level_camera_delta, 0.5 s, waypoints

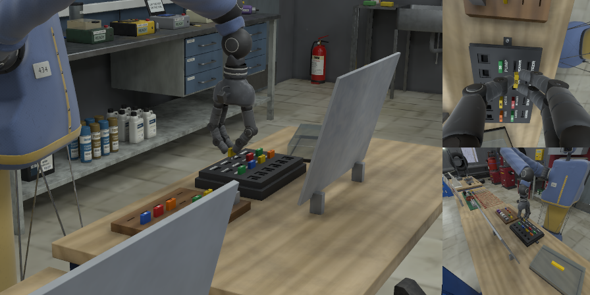R 32 514 1832, -3 100 1, -87 -3 50, 5, tips 0 -15 176, 15 14 178, -15 13 178. Base. Camera 624, 0 27 96, 100 -1 0

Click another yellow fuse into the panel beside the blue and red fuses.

R521516530501500499495t500505498i500497499m500496499
